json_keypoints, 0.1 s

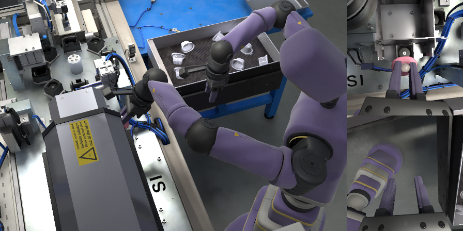R 371 -81 171, 8 7 -99, 64 -77 -1, 30. L 550 143 210, 46 30 -84, 57 -82 1, 12. Camera 109 730 1181, 26 -54 -80, -90 -44 1
{"right": {"points": [361.2, -89.9, 290.7, 354.5, -61.9, 171.5, 386.7, -100.5, 171.2]}, "left": {"points": [495.6, 106.4, 309.9, 559.4, 129.8, 209.7, 541.1, 156.1, 209.4]}}

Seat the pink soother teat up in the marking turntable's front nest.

{"right": {"points": [361.3, -90.5, 290.6, 354.5, -62.3, 171.5, 386.7, -100.9, 171.1]}, "left": {"points": [513.4, 115.2, 298.6, 576.8, 140.7, 198.9, 561.0, 163.9, 198.8]}}
